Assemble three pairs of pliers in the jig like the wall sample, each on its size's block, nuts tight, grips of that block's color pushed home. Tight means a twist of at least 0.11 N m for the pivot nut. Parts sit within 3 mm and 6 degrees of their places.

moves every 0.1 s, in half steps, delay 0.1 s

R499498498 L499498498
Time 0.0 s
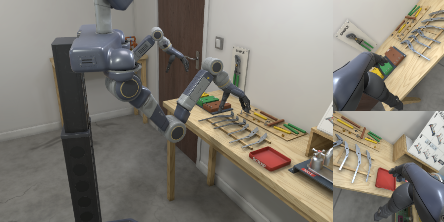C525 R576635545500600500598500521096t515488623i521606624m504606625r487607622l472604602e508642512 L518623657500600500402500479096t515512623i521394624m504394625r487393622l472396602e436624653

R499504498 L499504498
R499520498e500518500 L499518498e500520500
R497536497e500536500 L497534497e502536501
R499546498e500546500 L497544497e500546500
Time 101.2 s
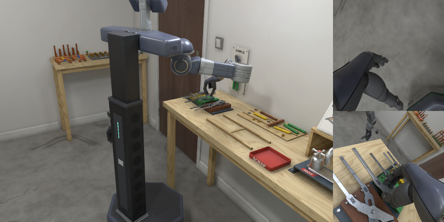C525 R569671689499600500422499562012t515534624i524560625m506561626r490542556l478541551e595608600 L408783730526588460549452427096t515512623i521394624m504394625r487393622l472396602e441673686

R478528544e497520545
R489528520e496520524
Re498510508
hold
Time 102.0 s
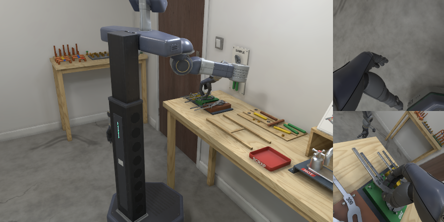C525 R566676696499600502422498562012t515534624i524560625m506561626r490542556l478541551e595612606 L408783730526588460549452427096t515512623i521394624m504394625r487393622l472396602e441673686

R498514493509498498500
R499516496
R499514498
R499514498
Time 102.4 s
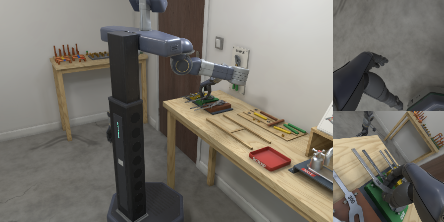C525 R566680695500600506421496561012t515534624i524561625m506560625r490542556l478541551e594615604 L408783730526588460549452427096t515512623i521394624m504394625r487393622l472396602e441673686

R501512498t501508498i499496499m500495498
Rt500501500i500499500m500500501
Rt500499500i500502500m500502500
R499500498t500498500i500503500m500503500
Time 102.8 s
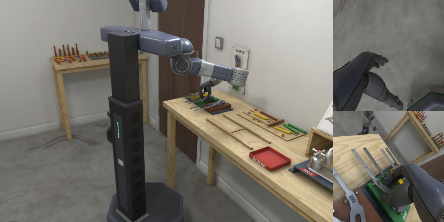C525 R566681695500600506421496561014t515532625i524561626m507561626r490542556l478541551e594616604 L408783730526588460549452427096t515512623i521394624m504394625r487393622l472396602e441673686

Rt500497500i500503500m500504500
Ri500502500
hold
Rm500503501
hold
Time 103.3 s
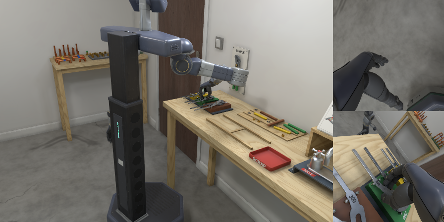C525 R566681695500600506421496561020t515529625i524564625m506564625r490542556l478541551e594616604 L408783730526588460549452427096t515512623i521394624m504394625r487393622l472396602e441673686

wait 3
R498480499e504484501
R498462499m500503501e506472500
R499450498m500501500r500500503l500500502
R499452498m500499500r500499504l500499503
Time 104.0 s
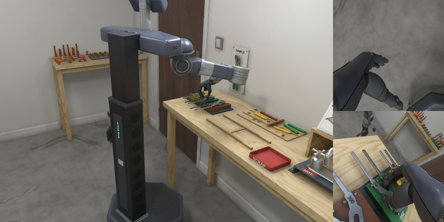C525 R566676696500600506421496561021t515529625i524564625m506567626r490542556l478541551e595612603 L408783730526588460549452427096t515512623i521394624m504394625r487393622l472396602e441673686

R499468498m500498499r500498508l501498506
Rr500499506l501498505
Rl500500503
Rr500500502l500500502
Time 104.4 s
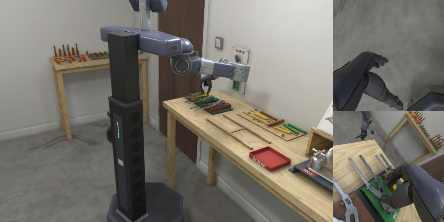C525 R566671695500600506421496561021t515529625i524564625m506565625r490540564l479539557e595610603 L408783730526588460549452427096t515512623i521394624m504394625r487393622l472396602e441673686

Rt500499500i499501500r500500502
Rt500495501i499507502m499497498
Rt500483502i498520503m499485486
Rt500470501i495532501m499478467l500500501
Rt500465498i493533497m500482460
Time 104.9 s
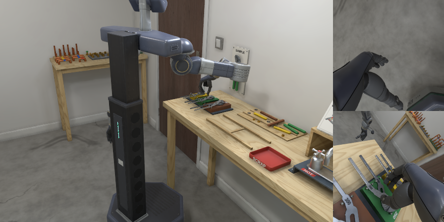C525 R566671695500600506421496561032t515519626i523578628m506555617r490540566l478539559e595610603 L408783730526588460549452427096t515512623i521394624m504394625r487393622l472396602e441673686

Rt500474496m501493468
Ri496510497m501499484
Rm501499494
Rm500501495
